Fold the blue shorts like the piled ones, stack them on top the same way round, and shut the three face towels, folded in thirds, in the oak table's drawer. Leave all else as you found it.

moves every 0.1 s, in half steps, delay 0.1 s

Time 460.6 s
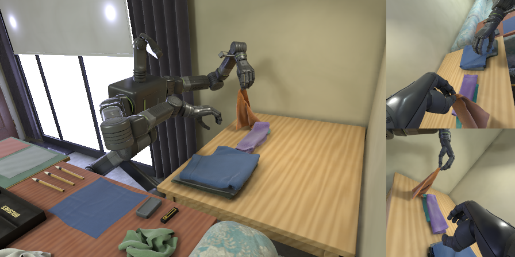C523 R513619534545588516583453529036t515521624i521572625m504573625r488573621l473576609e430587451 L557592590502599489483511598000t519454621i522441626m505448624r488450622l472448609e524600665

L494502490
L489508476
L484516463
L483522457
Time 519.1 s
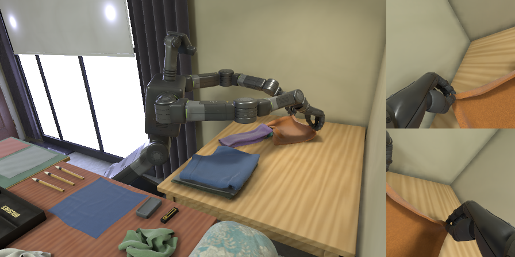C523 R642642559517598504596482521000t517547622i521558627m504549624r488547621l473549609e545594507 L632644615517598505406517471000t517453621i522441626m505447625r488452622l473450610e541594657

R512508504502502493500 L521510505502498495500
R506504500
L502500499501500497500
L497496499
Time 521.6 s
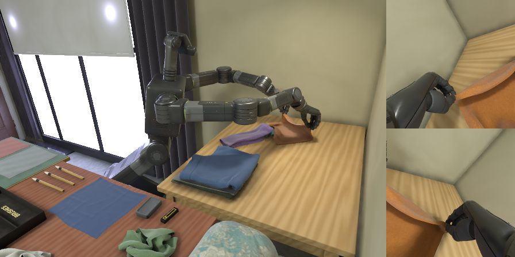C523 R634639557512599503595488527000t517547622i521558627m504549624r488547621l473549609e544592498 L617639611512599504405512470000t517453621i522441626m505447625r488452622l473450610e538590664

R472518494502498495500 L469518493502500495500
R471518492502498493500 L471518492502500493500
R472522494503496492500 L471518492503500492500
R474520493503498492500 L474520493503500492500e498506505
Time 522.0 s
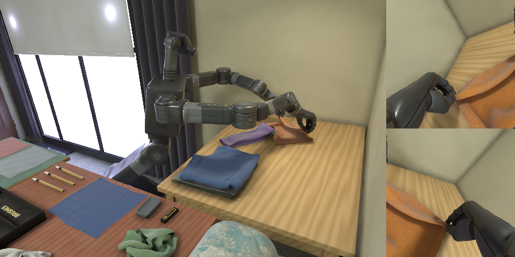C523 R628644555516599504594484528000t517547622i521559627m504549624r488547621l473549609e541594489 L611644609516599505406516470000t517453621i522441626m505447625r488452622l473450610e537593667

R476518494502498495500 L476518494502500493500
R481514495500498496500 L481514496500500496500
R489506498501498497500 L489506498501500497500
R494502500
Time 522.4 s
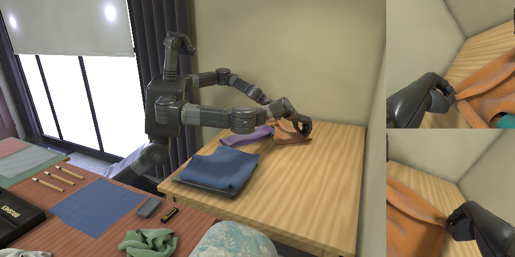C523 R625647555519598506593480529000t517547622i521559627m504549624r488547621l473549609e540596486 L608647609519598506407520470000t517453621i522441626m505447625r488452622l473450610e536594668

hold
hold
R493498498498500505500t500511495i499484494m501498499r500501500l500501500 L495496498498500505500t503472483i497525489m499510495r500499500l500499500
R488500496497500510500t499504498i500489496m500501500r499505500l500504501 L488494496497500510500t501486493i498516493m499505497r500496500l500495500
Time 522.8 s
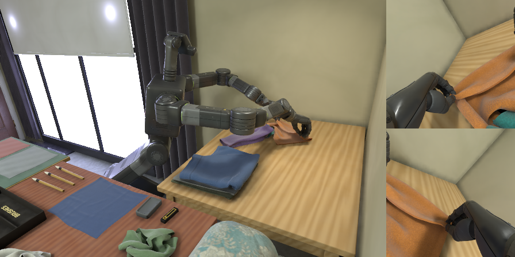C523 R624648555519598506593480530000t517547622i521559627m504549624r488547621l473549609e539596485 L607647609519598506407520471000t517453621i522441626m505447625r488452622l473450610e536594668

R481498496495500515500t498490501i500500498m500510501r499514501l499509501 L481492496495500515500t498509502i498501498m499494500r500489501l499489500
R478496493493502520500t498491502i500497498m500506501r500508500l500506500 L479490495495500519500t498511503i498502499m500496500r500492500l500495499
R483490496492502518500t497485502i499502498m500512501r501509500l500507500 L483484496495500519500t498519504i499497499m500490501r500491500l500490500
R490484497495502515500t499483501i499510499m500512500r501509500l500509500 L490476497495500515500t499522502i499490499m500487500r500488500l500490500
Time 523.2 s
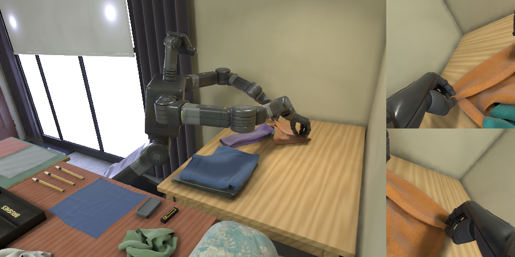C523 R620648553507600502595492530006t515537624i521558625m504558625r488558622l472558609e540593486 L603646608507600503405508470008t515464624i521441625m504441625r488442622l472441609e536593668

R496472501498500511500t500484500i500515500m500515500r500512500l499514500 L497470499495500510500i500486500m500486500r500489500l500485500
R500462500497502510500t500490500r500510500l500509500 L502464499497500508500t500508499i500490500r500490500
R503462501497502508500r500508500l501509500 L506468498497500508500r500494500l500494500
R505466502498502505500t500499500i500501500m500501500r500503500 L507470497498500507500t500499500i501500500m501500500r500497500
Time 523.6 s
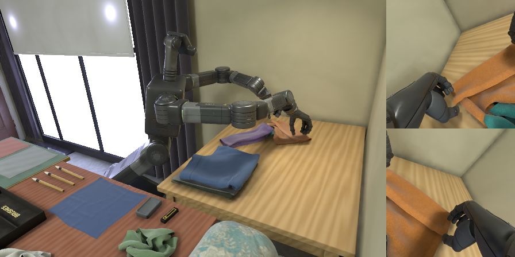C523 R620643553501600500596499529035t515522624i521572625m504572625r488570622l472570610e541591488 L603641607502600500405502470036t515479624i521428625m504428625r488429622l472427609e536591668

R510476505498504505500 L514478499498500507500i500501500m500501500
R517478504498504507500t500501500i500499500m500499500l500500499 L522480500498500507500r500501500l500501500
R524482508498504507500t500506500 L529486502498500505500t500499500e508490482
R531484507498502507500t500501500 L533488502498500505500i500499500
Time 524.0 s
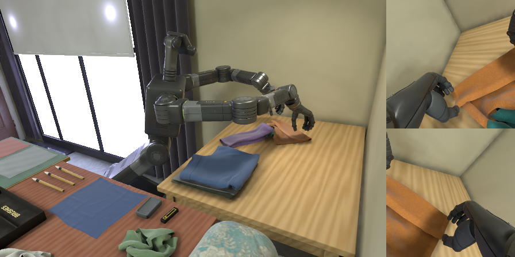C523 R623638554497600499596504527035t515522624i521572625m504572625r488572622l473573609e542588493 L607637607496600499405496470035t515478625i521429625m504428625r488428622l472426609e537589666

R530488510498502505500t500503500i500499500 L533490502498500505500i500501500m500501500
R524492508t500498500 L527492502
R512496504 L515496501i500501500
R504496499500502500500
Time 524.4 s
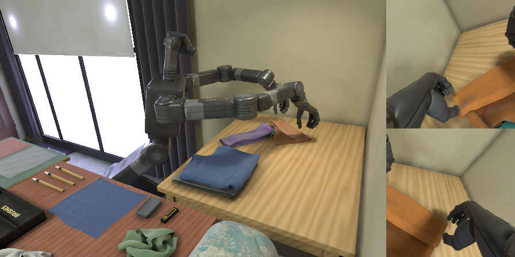C523 R628637556493600498596507526032t515524624i521571625m504571625r488572622l473573609e544588502 L613636608493600498405493470034t515478624i521429625m504429625r488428622l472426609e539588662

hold
hold
R498498501
hold
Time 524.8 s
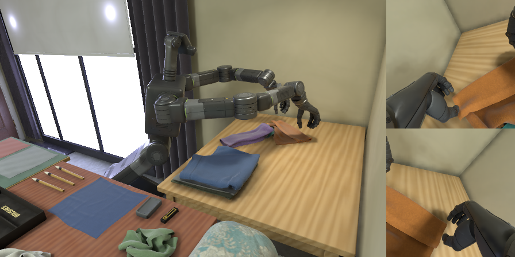C523 R628637556493600498597507525033t515523624i521571625m504571625r488572622l473573609e545588503 L613636608494600498405493470033t515478624i521429625m504429625r488428622l472426609e539588661

hold
R500506500 L501506502
R503514503 L506514504501498502500
R508526505 L513528506
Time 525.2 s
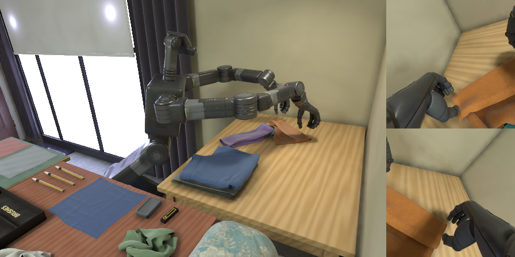C523 R629637556493600498597507525033t515523624i521571625m504571625r488572622l473573609e545588504 L613637608494600498405493470033t515478624i521429625m504429625r488428622l472426609e539588661

R513530506 L517534506499498503500
R515536505 L518538508499496503500
R514534508 L518534508499496503500
R511528506500500500500 L516530507
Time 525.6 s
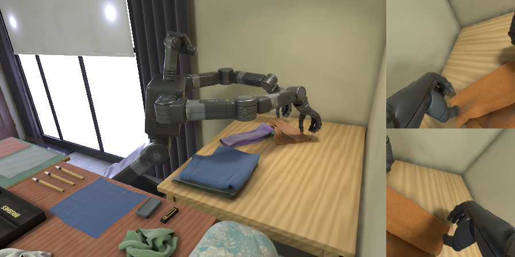C523 R632645558493600498597507525033t515523624i521571625m504571625r488572622l473573609e545592509 L617644609491600497406491468033t515478624i521429625m504429625r488428622l472426609e540592659

R508522503 L510524505500498500500
L505512502
hold
R497498499
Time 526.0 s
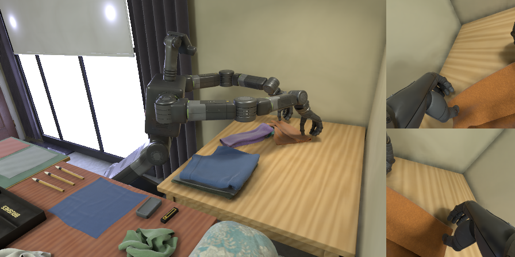C523 R634648558493600498597508525033t515523624i521571625m504571625r488572622l473573609e546594512 L619648610491600497406490467033t515478624i521429625m504429625r488428622l472426609e541594658

hold
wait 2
R497502499 L497502499
R497506499 L497506499
R497514499 L497512499
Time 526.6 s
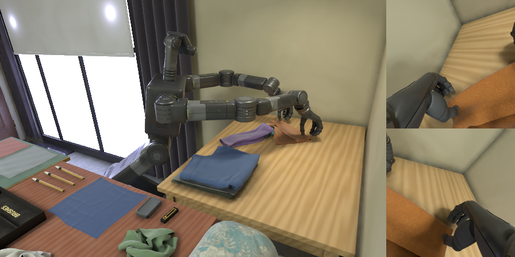C523 R634648558493600498597508525033t515523624i521571625m504571625r488572622l473573609e546594512 L619648610491600497406491467033t515478624i521429625m504429625r488428622l472426609e541594658

R496516500 L498516501
R496520500 L497518499e502504495
R496518500 L497518499
R497516497 L499514498
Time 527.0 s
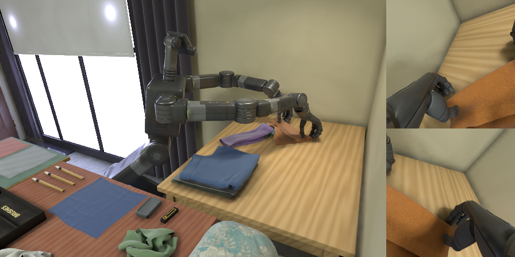C523 R634652558493600498597508525033t515523624i521571625m504571625r488572622l473573609e546597513 L619652610491600497406490467033t515478624i521429625m504429625r488428622l472426609e541596657

R497510497 L499512498
R497506497
hold
R497504499 L498502501
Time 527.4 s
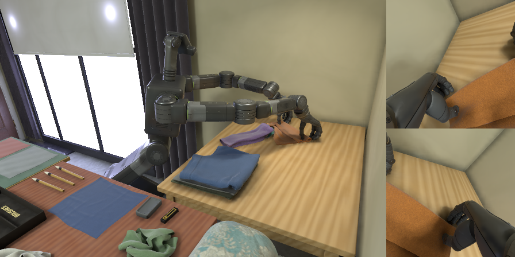C523 R634654558493600498597507525033t515523624i521571625m504571625r488572622l473573609e546597513 L619654610491600497406491467034t515478624i521429625m504429625r488428622l472426609e541596657

Lt500499500
Rt500499501
Ri500501500r500496500l500496500 Lt501497500r500504500l500504500
R496504500498500501500t500508499i500496500m500498500r500495500l500495500 L496502500499500503500t501489498i500505499m500503499r500506500l500506500
R495504498499500503500t500502500i500499500m500499500r500498500l500498500 Lt502478494i500510497m500506498
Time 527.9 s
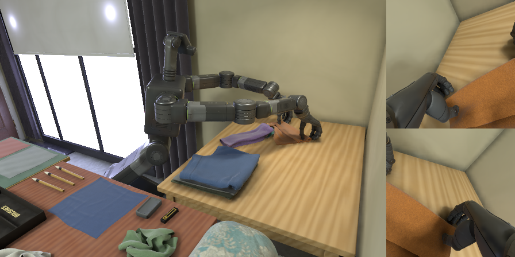C523 R634654558493600498597508525033t515523624i521571625m504571625r488570622l473571609e546597513 L619654610491600497406491467033t515477624i521430625m504429625r488431622l472429609e541596657

R495504498i500499500m500499500r500498500l500499500 L496502500500500504500t504466487i499517495m501510497r500503500l500503500
R495504498501500502500t501512497i500496499m500497499r500497500l500498500 L497502499500500504500t504470486i499516495m501509497r500503500l500503500
R495504498499500503500t502527491i499488497m500493498 Lt503474487i499517495m500509498r500503500l500503500
R495504498500500504500t502528490i499486496m500493498 L496498500497500503500i500518494m500508498r500503500l500503500
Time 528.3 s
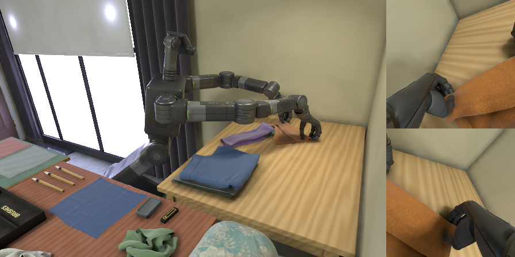C523 R633654558490600498596510525015t516536622i521564624m504567624r488565622l473568609e546597514 L619654610488599496406487467001t516454618i520438623m504438623r488436622l472434609e541597657

R496502500500500504500t504532484i499482494m501490497r500498500l500498500 L496498500498500505500m500508498r500503500l500503500
R493502498500500504500i500481493m501491497r500498500l500497500 L496500500498500507500t504478488i500521493m500510497r500504500l500504500
R493502498498500505500t502524487m500491497r500497500l500497500 L495500498498500507500t503479489i499520493r500504500l500504500
R493502498498500507500t502524487i500479493m500491498r500497500l500497500 L495500498497500508500t504476487i498522492m500511497r500504500l500504500
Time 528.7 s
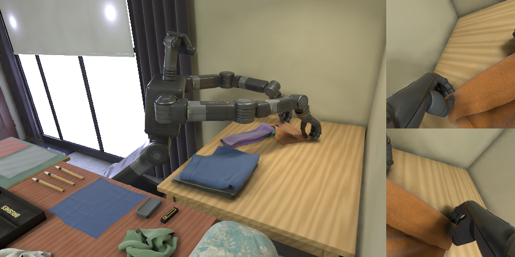C523 R633654558488599497596513525003t519546619i521564624m505563623r488563622l473565609e546597516 L618654610485599494407484467000t516454619i523439625m504439624r488441622l472439609e541597656

R493502498497500508500m500490497r500497500l500497500 L495502498497500510500m501511496r500503500l500503500
R493504498497500510500t501525486i499477492m500490497r500497500l500497500 L495502498496500512500t504474485i497523491
R491506499496500512500t501526485i499476491m500489496r500497500l500497500 L495504498497500514500t504473484i497524490m501512495r500502500l500502500
R491506499 L496504500496500512500t504472484r500502500l500502500
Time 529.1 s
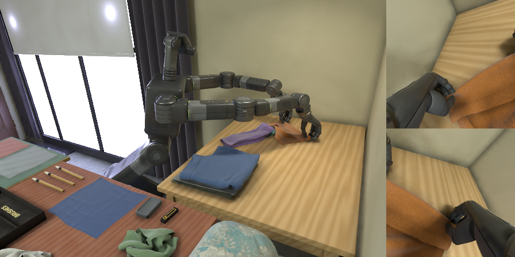C523 R633654558484599496595517524002t519546620i521564625m504562624r488560622l473562609e546597520 L618654610479597492408478467000t516454620i521438625m504440625r488443622l472442609e542597655

Rt501527484i498475491m501489496r500498500l500498500 Lm500512495
R491506499r500498500 Lt504472483i497525490
R492506497499498503500t501528483i498475490m501489495l500498500 Lt504471482m501513494r500501500l500501500
Ri500474490m500489496r500498500 Li496525489r500502500
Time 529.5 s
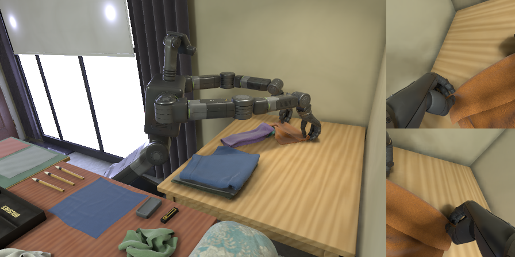C523 R632653558481598496595519525001t519546620i519564626m504560625r488557622l473559609e545597526 L617653610476597491409474467000t517454620i525440626m504440625r488445622l472443609e542597653

Rt502528483m500489495 Lm501514494l500502500
R493508494499502503500 Lt503470482
Rt502529482i503474489r500499500l500499500 L497506497
R493508494m502489495 Li496525489
